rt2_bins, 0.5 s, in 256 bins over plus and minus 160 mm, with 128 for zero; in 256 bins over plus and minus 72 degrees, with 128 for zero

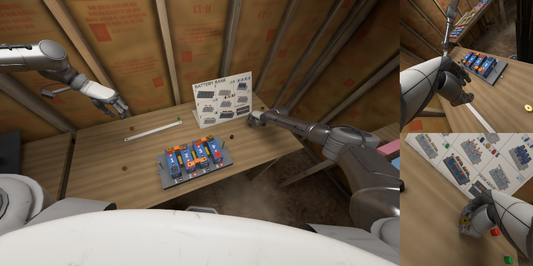R 744 -294 20, 1 0 -100, 82 58 1, 21, tips 16 32 134, 26 69 136, 7 70 135, -11 43 71. L 485 401 333, 0 -1 -100, -3 100 -1, 28, tips 15 -29 134, 26 -73 136, 7 -72 135, -11 -43 71. Base. Head 5 55. Camera 128 8 762, 57 5 -82, 9 -100 0

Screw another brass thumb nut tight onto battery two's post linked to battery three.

0 128 128 124 128 128 128 247 128 136 126 127 125 127 128 127 127 128 128 126 128 128 128 128 128 128 187 128 128 128 128 128 128 128 128 128 128 128 128 128 128 128 128 128
